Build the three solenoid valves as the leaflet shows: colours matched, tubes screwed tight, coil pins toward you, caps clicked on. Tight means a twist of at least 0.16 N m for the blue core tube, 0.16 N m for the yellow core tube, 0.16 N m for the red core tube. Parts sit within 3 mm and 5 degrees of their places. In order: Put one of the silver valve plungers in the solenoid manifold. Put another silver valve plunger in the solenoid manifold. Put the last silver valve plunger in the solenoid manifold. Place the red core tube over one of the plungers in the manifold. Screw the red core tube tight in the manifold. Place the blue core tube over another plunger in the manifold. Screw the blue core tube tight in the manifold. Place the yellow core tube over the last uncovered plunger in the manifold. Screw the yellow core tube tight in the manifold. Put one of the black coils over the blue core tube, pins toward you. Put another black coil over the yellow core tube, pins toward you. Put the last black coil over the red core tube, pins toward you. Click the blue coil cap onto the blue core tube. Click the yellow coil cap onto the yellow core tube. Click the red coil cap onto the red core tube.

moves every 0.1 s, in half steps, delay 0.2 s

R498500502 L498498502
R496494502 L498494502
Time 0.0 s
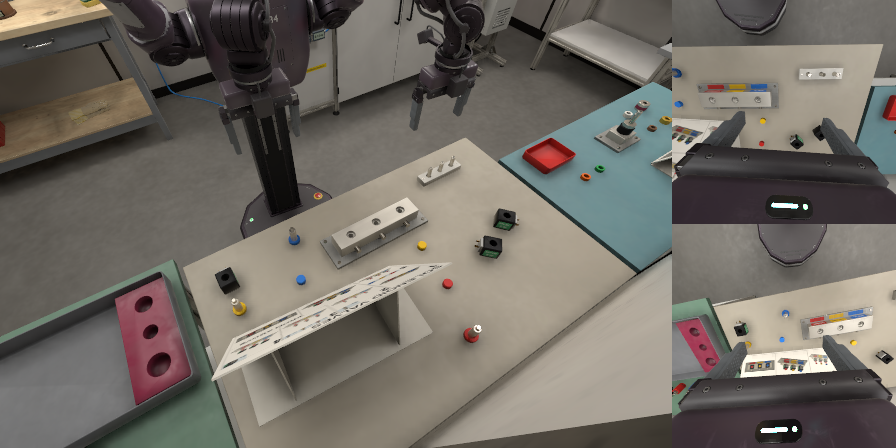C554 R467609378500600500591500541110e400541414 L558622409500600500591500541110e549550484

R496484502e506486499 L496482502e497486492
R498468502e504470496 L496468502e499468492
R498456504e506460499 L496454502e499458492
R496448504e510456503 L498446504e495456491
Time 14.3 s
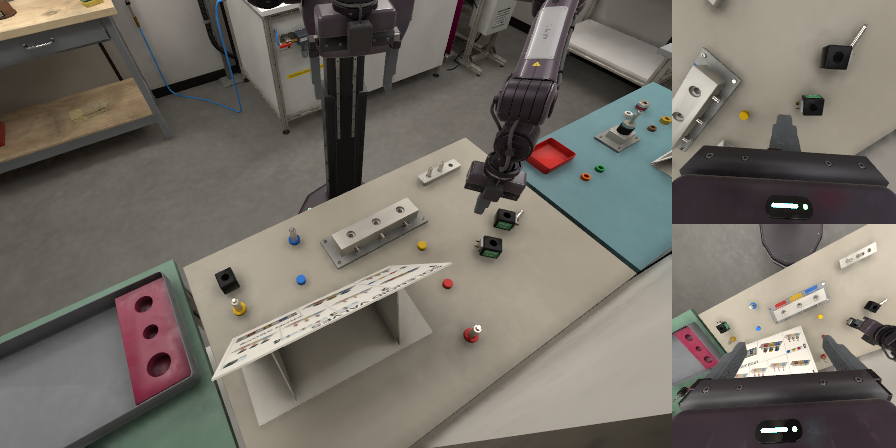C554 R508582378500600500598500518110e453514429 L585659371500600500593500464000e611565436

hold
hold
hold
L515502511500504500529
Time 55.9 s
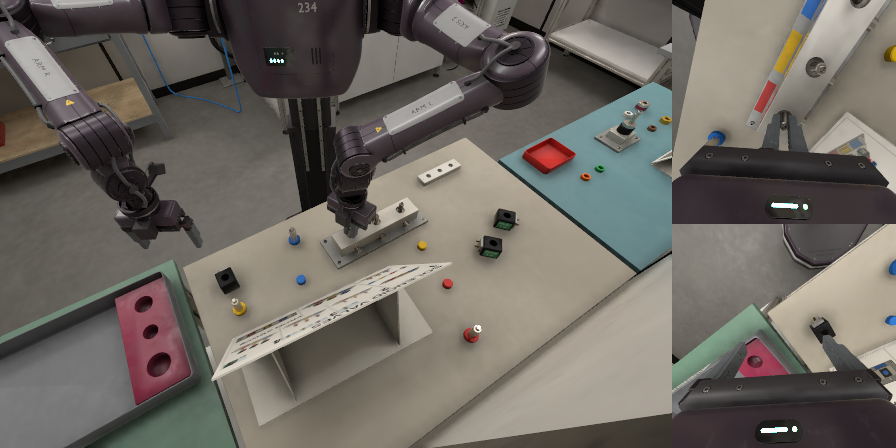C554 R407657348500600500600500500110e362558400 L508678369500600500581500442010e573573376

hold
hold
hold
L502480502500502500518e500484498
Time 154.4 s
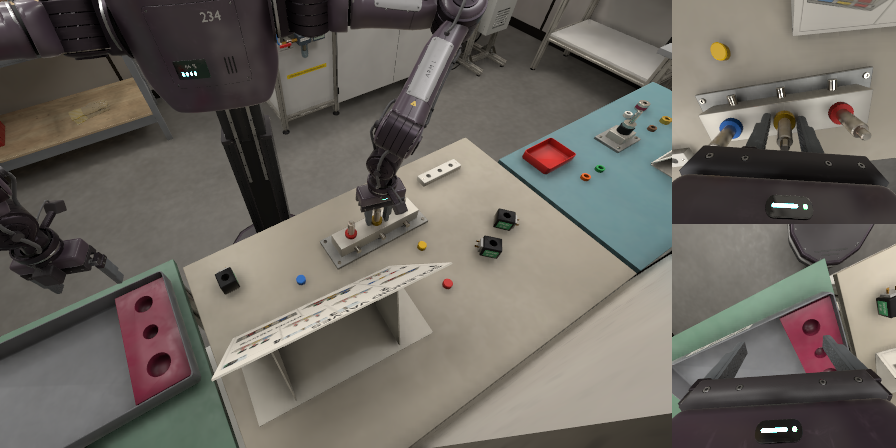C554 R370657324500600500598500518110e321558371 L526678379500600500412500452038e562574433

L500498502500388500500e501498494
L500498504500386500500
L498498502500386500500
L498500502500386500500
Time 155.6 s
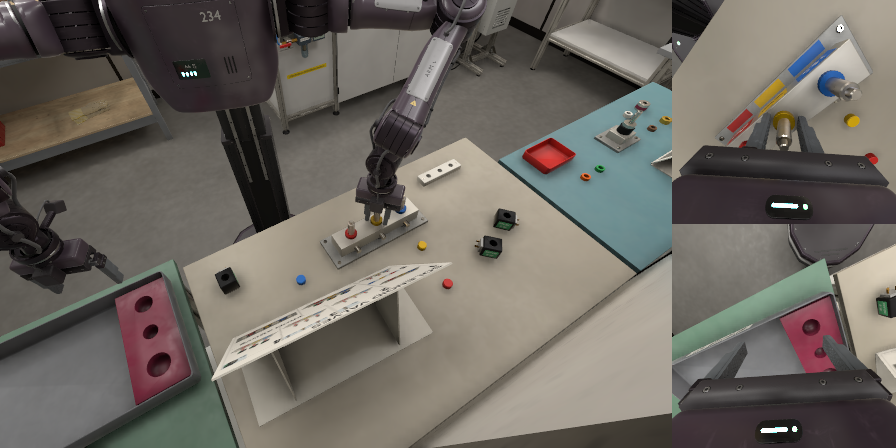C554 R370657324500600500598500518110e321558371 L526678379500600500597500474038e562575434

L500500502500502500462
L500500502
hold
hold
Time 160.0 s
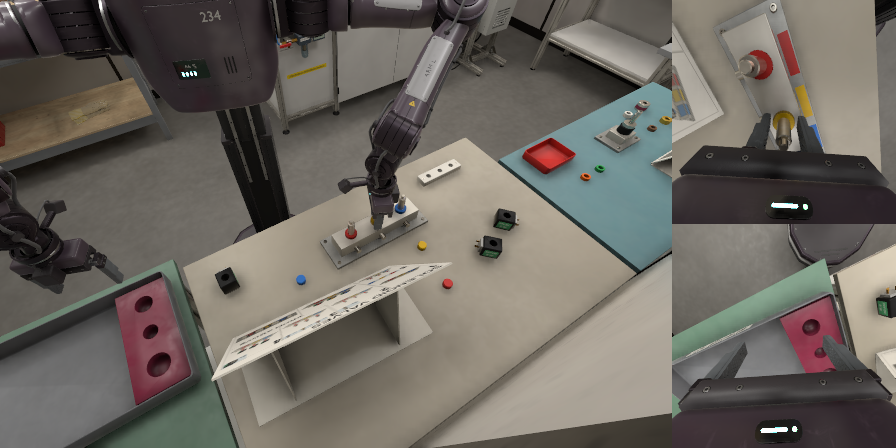C554 R370657324500600500598500518110e321558371 L526679379500600500480500598038e562572432

L500500502500392500500
L500500502500392500500
L500498502500392500500
L500498502500392500500e499498492
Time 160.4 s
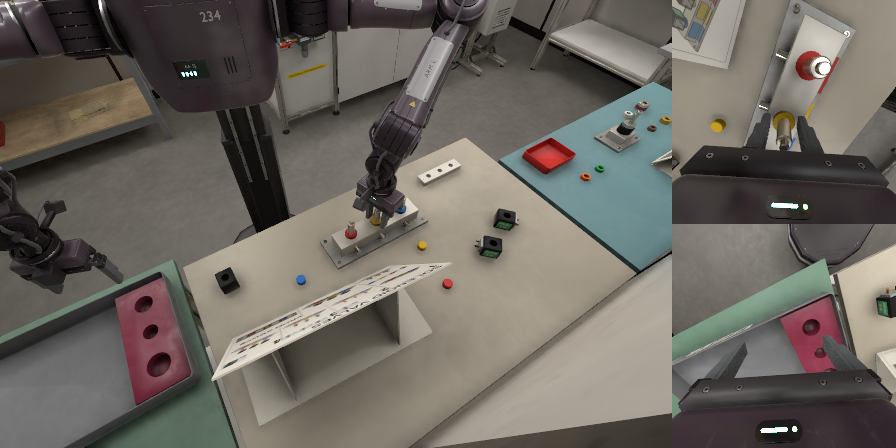C554 R370657324500600500598500518110e321558371 L526679379500600500414500552038e562573432

L500498502500392500500
L500498500500392498500
L500500504500390498500
L500500502500392500500
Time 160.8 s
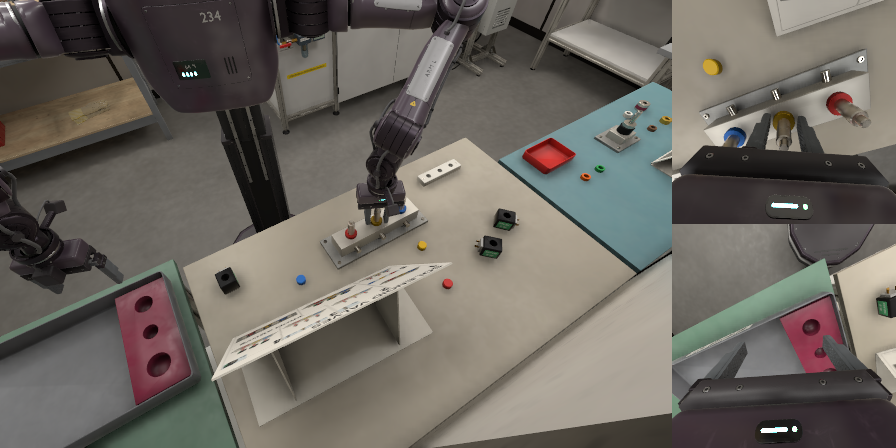C554 R370657324500600500598500518110e321558371 L526679379500600500408500461038e562573432

L500498504500392500500
L502498504500392500500e498500496
L500500502500392500500
L500498500500390500500
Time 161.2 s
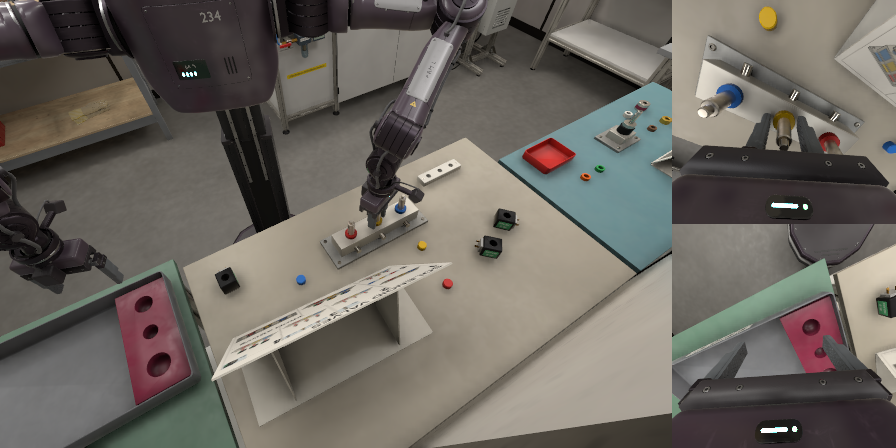C554 R370657324500600500598500518110e321558371 L526679379500600500458500409038e562574433

L500498504500392500500
L500498502500392500500
L498500504500392500500e501498494
L498500504500392500500
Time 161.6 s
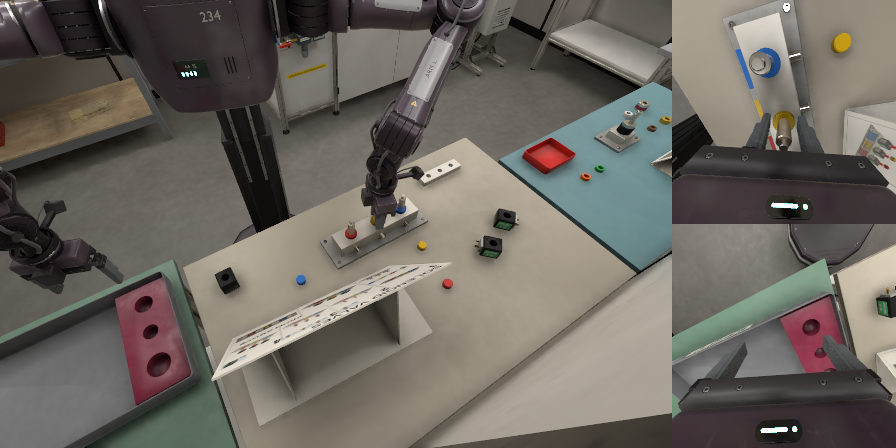C554 R370657324500600500598500518110e321558371 L526679379499600500539500408038e562575434

L498498502500392500500
L500498502500390500500
L500498502500390500500
L498500504502392500500
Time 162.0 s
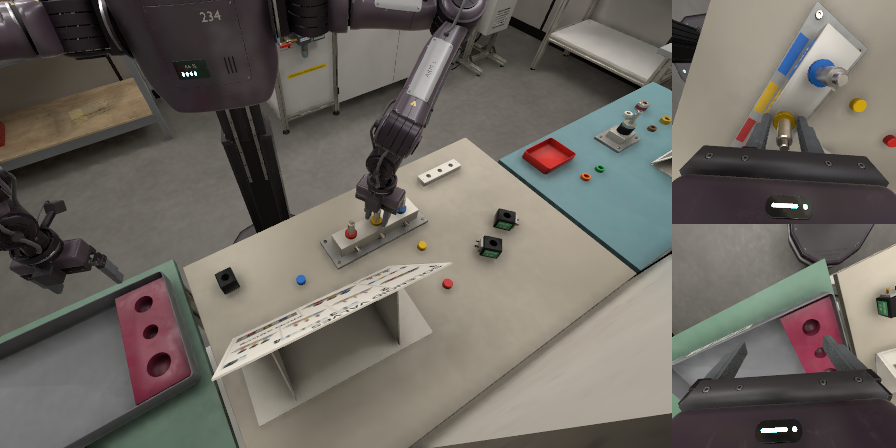C554 R370657324500600500598500518110e321558371 L526679379500600500595500468038e562575434

L498500502500400500500
L500498500500438500500
L500498502
L500498502500498500500
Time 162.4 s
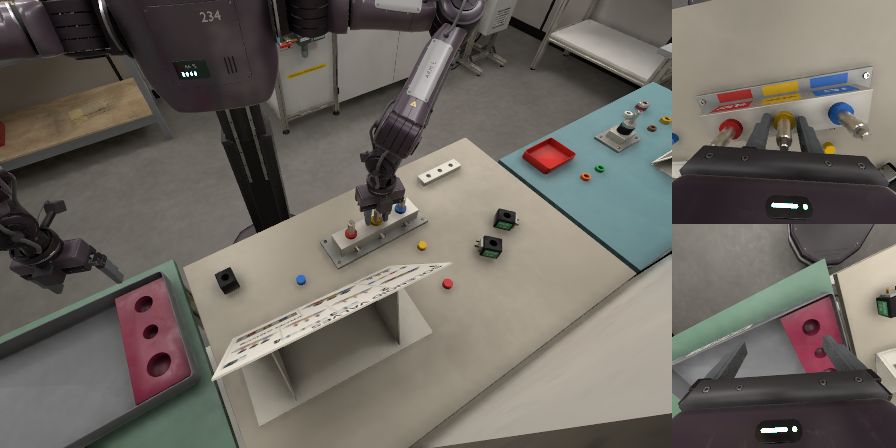C554 R370657324500600500598500518110e321558371 L526679379500600500593500536038e562576434

hold
L500500502500500500462
hold
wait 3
L500498502
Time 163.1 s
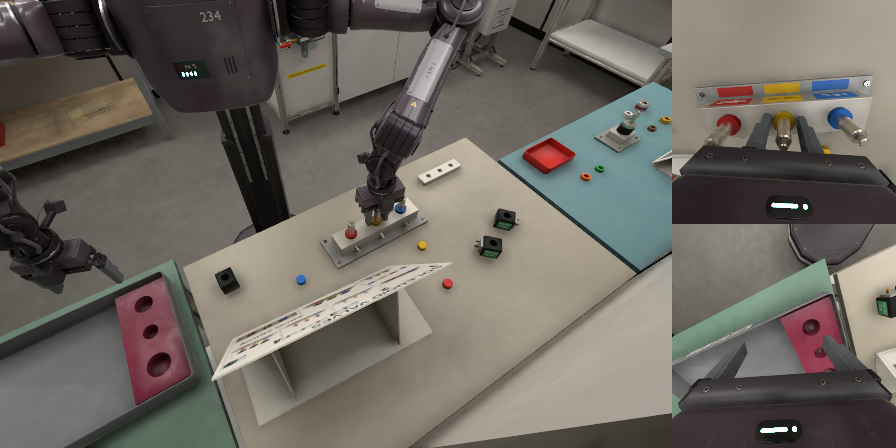C554 R370657324500600500598500518110e321558371 L526679379499600500593500536030e562576434

L500498502500508500500
L500498502500546500500e501494492
L500498502498586500500
L500498502498604500500
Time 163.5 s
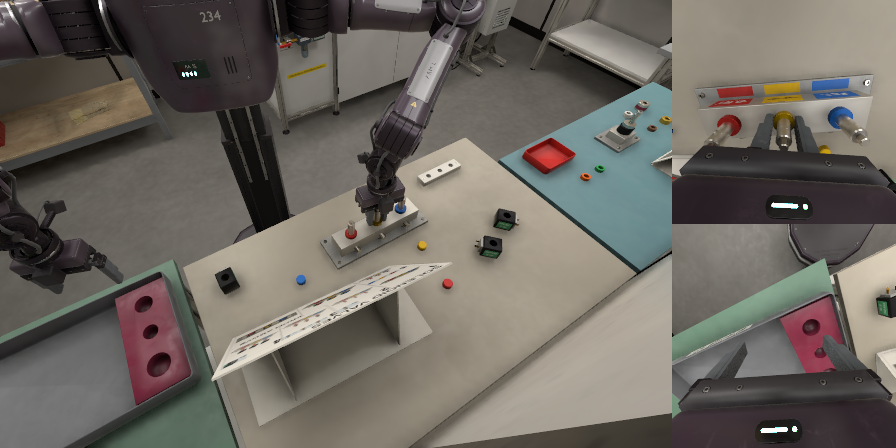C554 R370657324500600500598500518110e321558371 L526679379499600500596500529030e562575434

L500498502500606500500
L500498502500606500500
L500498502500608500500e499496490
L500498502500608500500
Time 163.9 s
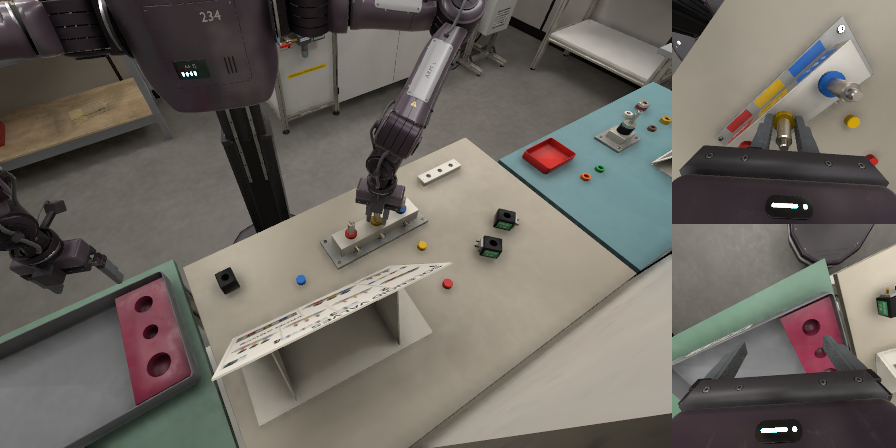C554 R370657324500600500598500518110e321558371 L526679379500600500588500453030e562575434

L500498502500606500500
L500498502500606500500
L500498502500608500500
L500498502500608500500e501494492
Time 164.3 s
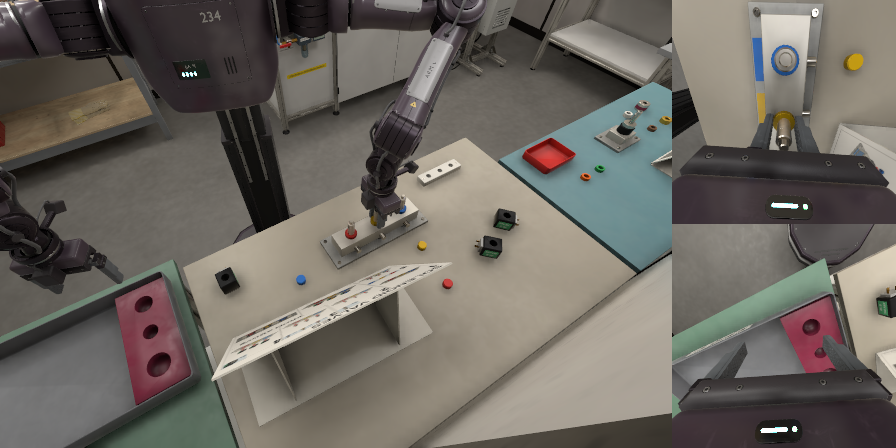C554 R370657324500600500598500518110e321558371 L526679379500600500525500403030e562575433

L500498502500606500500
L498498502500606500500
L498498502500608502500
L498498502500608502500
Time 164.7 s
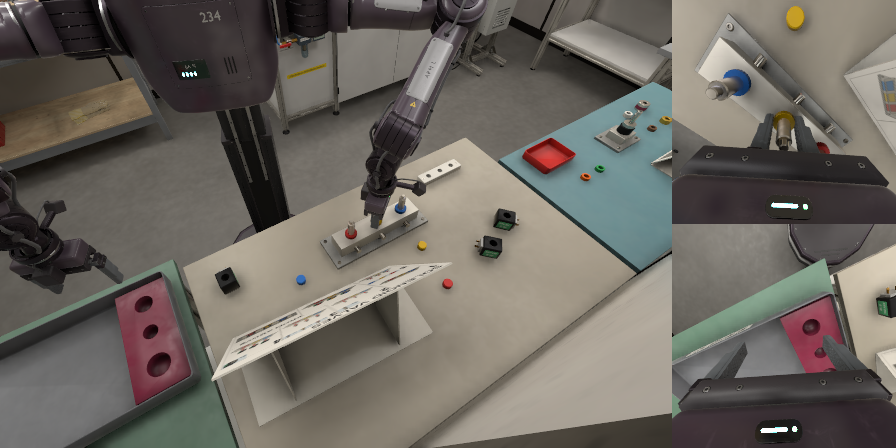C554 R370657324500600500598500518110e321558371 L526679379500600500446500416030e562574433

L498498502500608500500e501492490
L498498502500608500500
L498498502500606500500
L498498504500606500500
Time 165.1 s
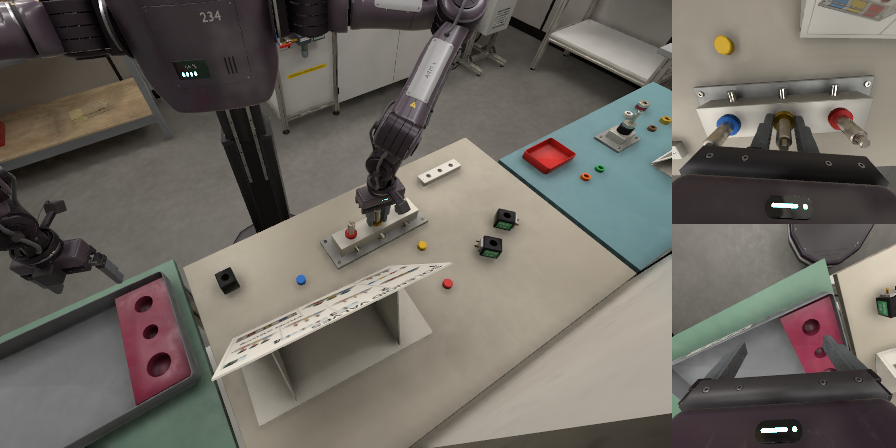C554 R370657324500600500598500518110e321558371 L526679379500600500401500484030e562573432

L500498504500604500500
L500498504500590500500
L500498504500572500500e499496492
L500498502500558500500
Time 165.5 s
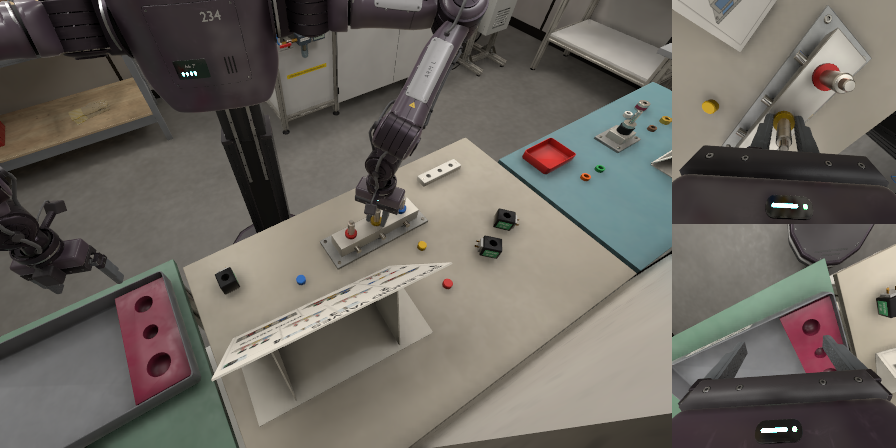C554 R370657324500600500598500518110e321558371 L526679379500600500419500559030e562573432

L500498502500546500500
L500498502500528500500
L498498502500514500500
hold
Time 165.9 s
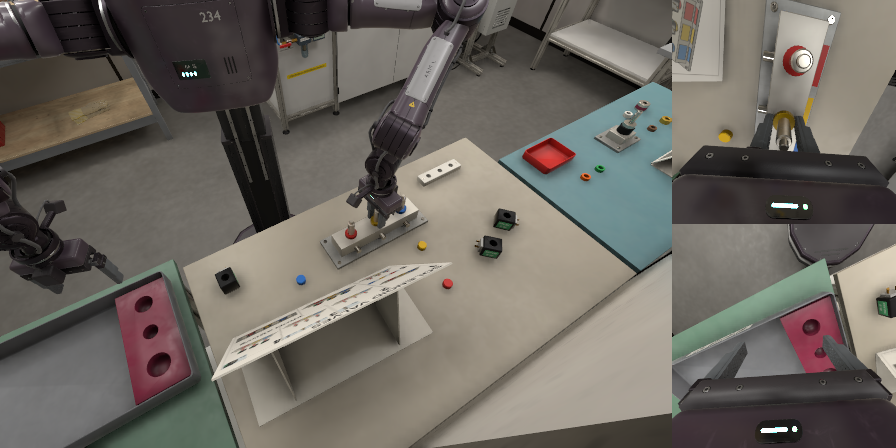C554 R370657324500600500598500518110e321558371 L526679379500600500447500585031e562573432

hold
L498498502500516502500
L498498502500528502500
L498498502500532500500
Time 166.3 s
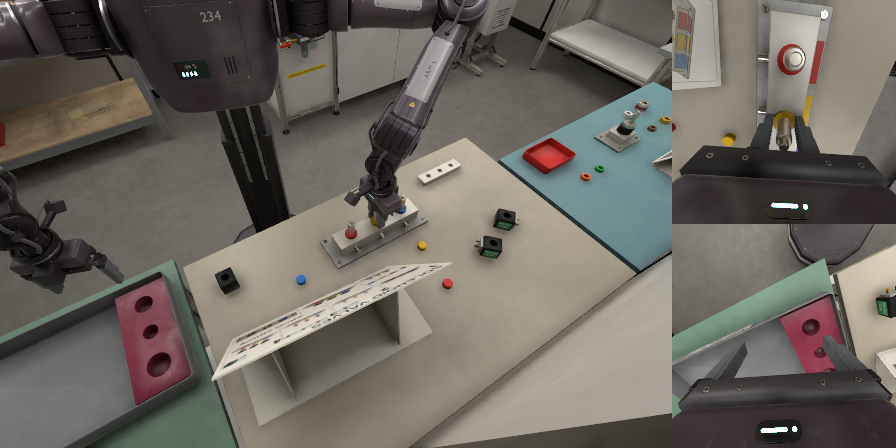C554 R370657324499600500598500518110e321558371 L526679379500600500452500588031e562573432

L500498502500530500500
L500498502500520500500
hold
hold
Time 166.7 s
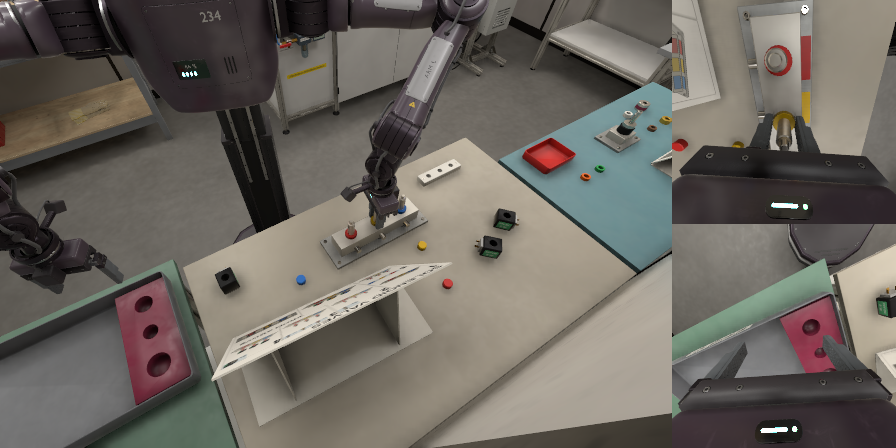C554 R370657324500600500598500518110e321558371 L526679379499600500469500595031e562573432

L500498502500502500516
hold
hold
hold
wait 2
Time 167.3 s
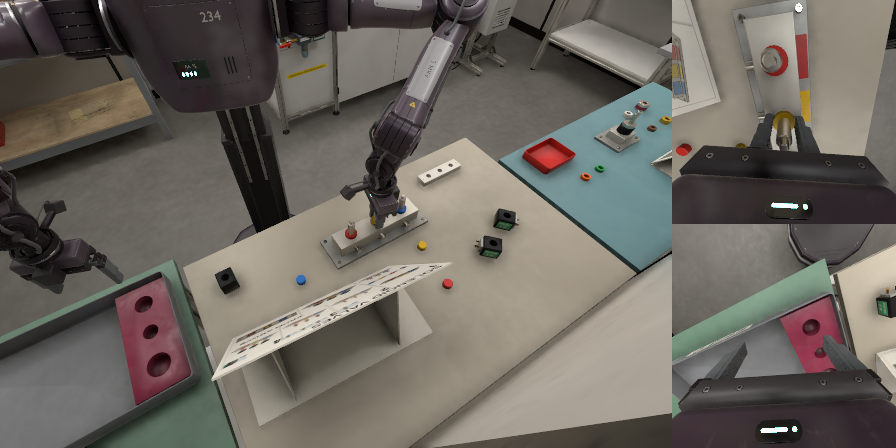C554 R370657324500600500598500518110e321558371 L526679379500600500470500596045e562573432

hold
hold
L500480502500500500512
L500460502500498500500
L504442504500494500500
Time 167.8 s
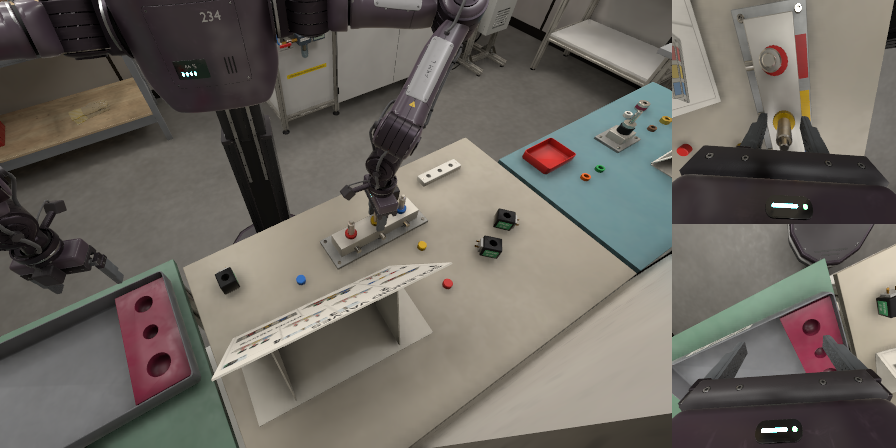C554 R370657324500600500598500518110e321558371 L526678379500600501471499596054e562572433

L514430503500488500500
L542436504500468500500
L570452507500446500500
L592476509500426500500
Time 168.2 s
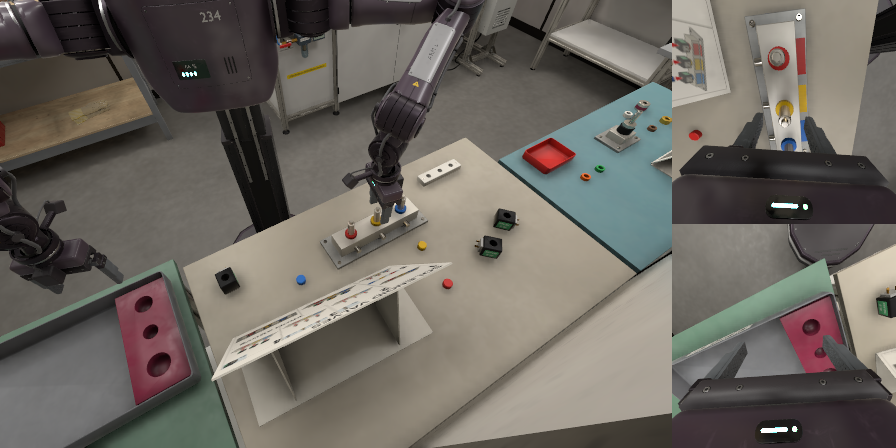C554 R370657324500600500598500518110e321558371 L528665379499600500463500593059e563571441

L606496508502416498500
L612510509502412498500
L614516509500408500500
L613518511500408500500
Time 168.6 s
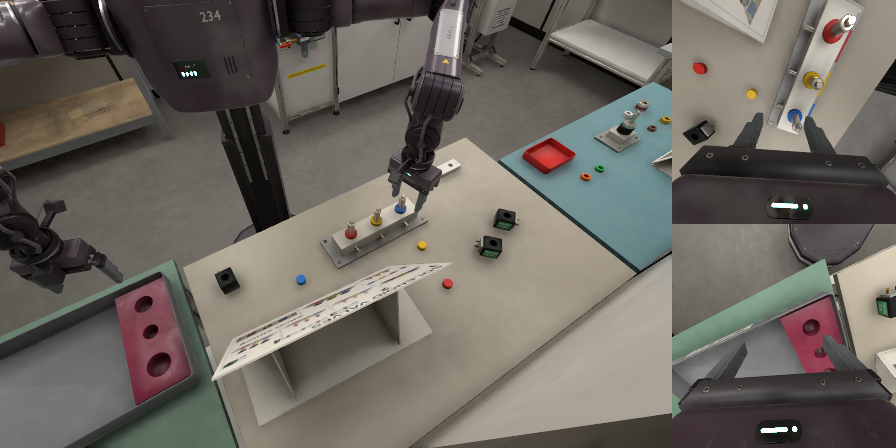C554 R370657325500600500598500518110e321558371 L550661380500600500418499557059e562572450

L613518511500408498500
L614518509500410498500
L614518507500410498500
L614518509500408498500
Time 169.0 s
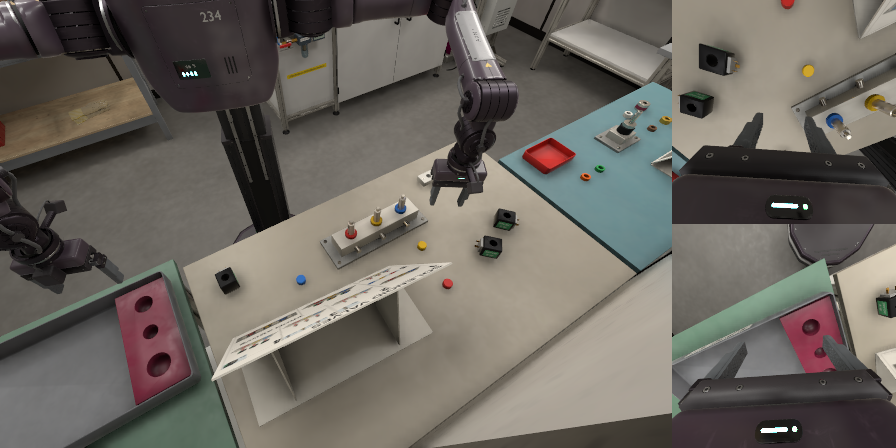C554 R370657324500600500598500518110e321558371 L576666382499600500401499489059e562572449

Re504502496 L612516509500410498500e504494442
L604516508500416498500e501494432
L594512505500424496500
L570518507500442496500
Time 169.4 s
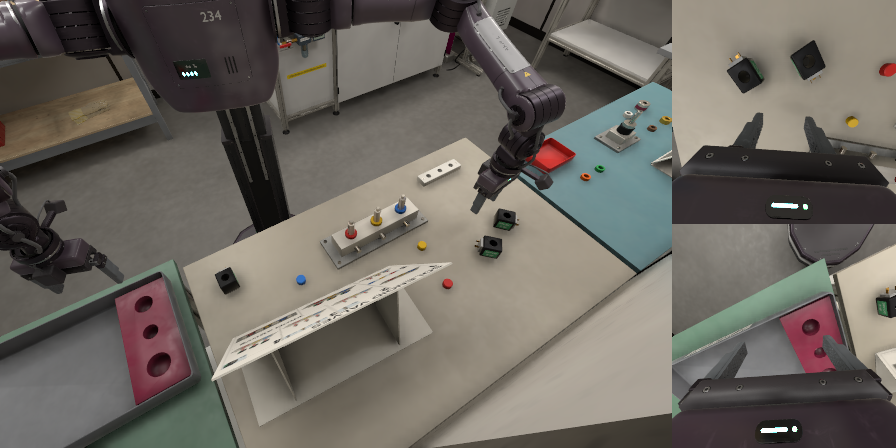C554 R370657324499600500598501518110e321558371 L601670384498600500431499427059e563571438

L546520504500462498500
L524518502500480498500
L508512501500492498500
L500506502
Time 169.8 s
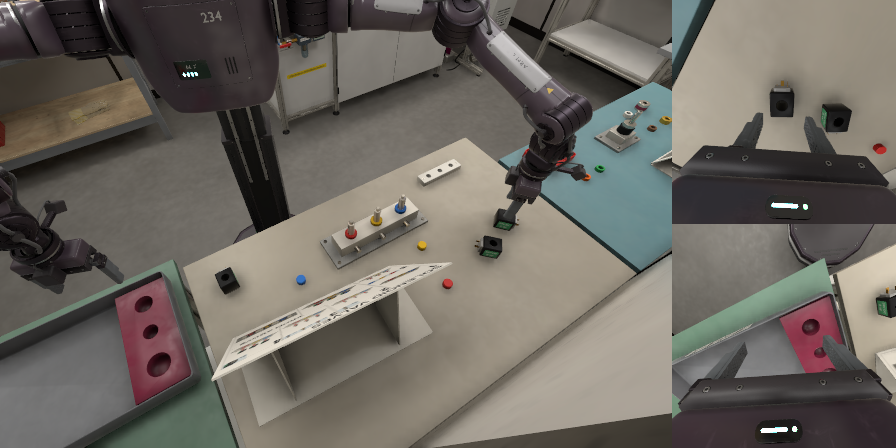C554 R370657324499600500598501518110e321558371 L616674384499600500465500406059e561575426

hold
hold
hold
hold
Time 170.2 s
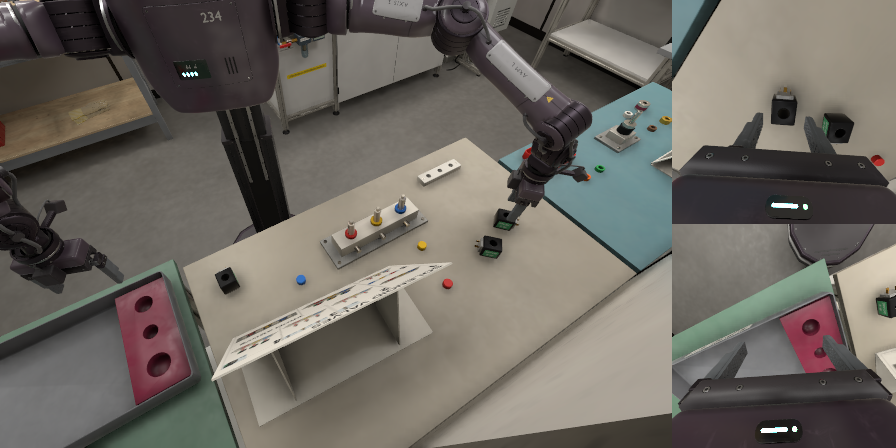C554 R370657324499600500598501518110e321558371 L616676384500600500467500406059e561575425

hold
L496496504
hold
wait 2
L496516502498498500500
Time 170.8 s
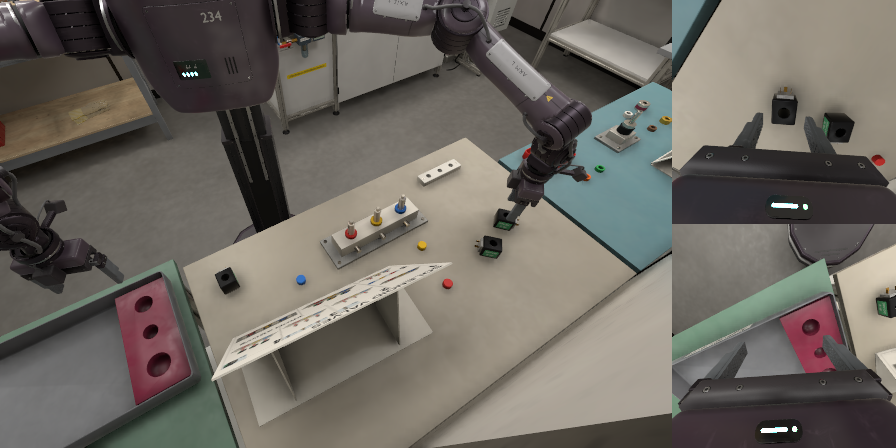C554 R370657324499600500598501518110e321558371 L616676384500600500467500406059e561575426

L496534504
L498544504500498500500
L498548502
L496536502
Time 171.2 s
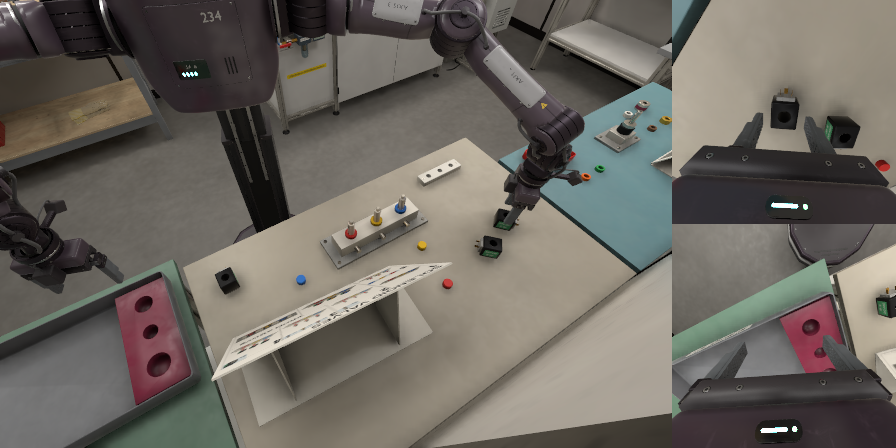C554 R370657324499600500598501518110e321558371 L616683385500600500468500405059e561578424

L496518502
L498506502
L498502502
hold
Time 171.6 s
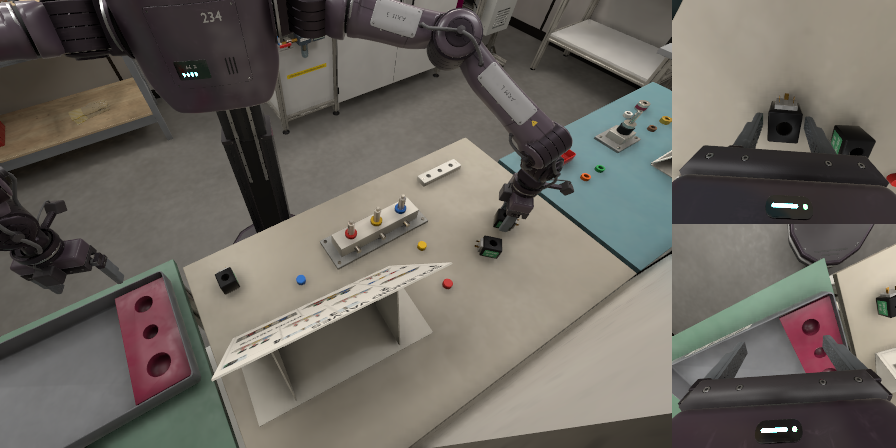C554 R370657324499600500598501518110e321558371 L616689384500600500468500405059e560582421

hold
hold
L498498502500500500460
L496496502500500500460
L496496504500500500460
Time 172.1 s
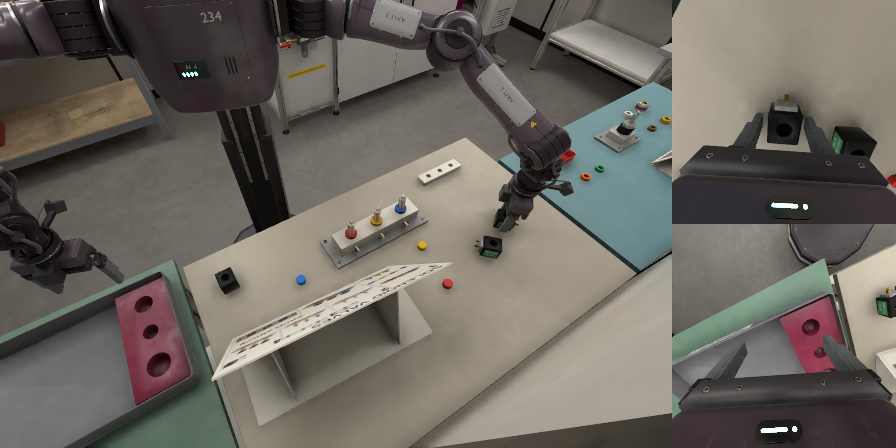C554 R370657324499600500598501518110e321558371 L616689384500600500468500405059e559582421

hold
L498498502
L498498502500500498460
L498498502500500498490
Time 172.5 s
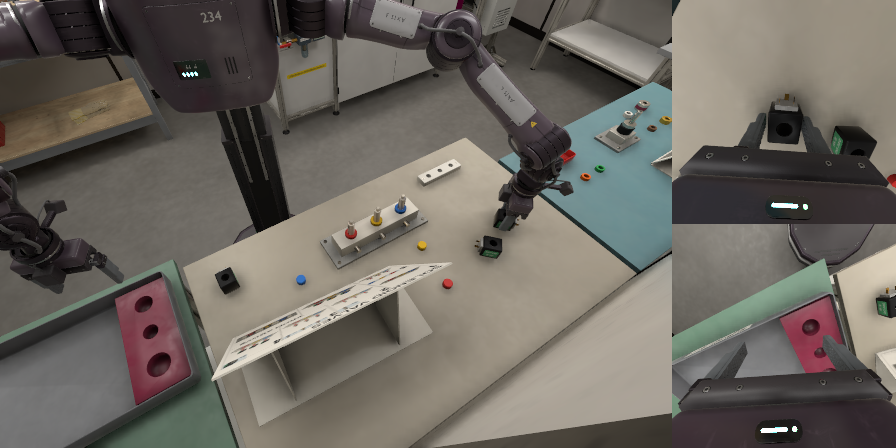C554 R370657324499600500598501518110e321558371 L616689385499600500468500405042e559582421

L498498502500500500490
L498498502500500500490
hold
hold
